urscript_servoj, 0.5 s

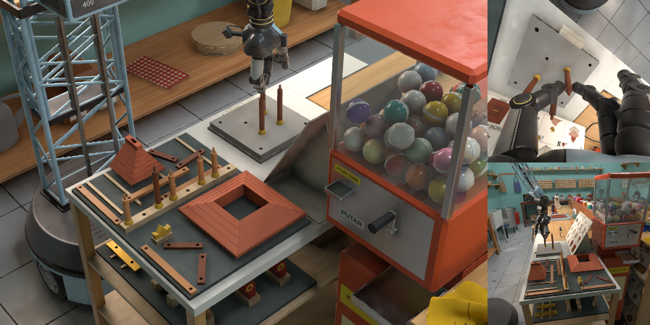R joints 7 40 26 114 -25 33 -83, 632 161 975, -3 5 -100, -48 88 6, 12, tips 0 -20 175, 30 96 176, 0 15 178, -30 96 176. Torso joints 622. Camera 1872 -1013 2041, -59 52 -62, 68 74 -2
servoj([0.1189, 0.7029, 0.4575, 1.9842, -0.4364, 0.5679, -1.4483])
rq_move(236)
set_thumb([0.000, -0.020, 0.175])
set_index([0.030, 0.096, 0.176])
set_middle([0.000, 0.015, 0.178])
set_ring([-0.030, 0.096, 0.176])
set_torso([0.622])

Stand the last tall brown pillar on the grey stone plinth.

servoj([0.1203, 0.6999, 0.4595, 1.9845, -0.4347, 0.5709, -1.4492])
rq_move(219)
set_thumb([0.000, -0.024, 0.175])
set_index([0.030, 0.116, 0.164])
set_middle([0.000, 0.021, 0.177])
set_ring([-0.030, 0.113, 0.166])
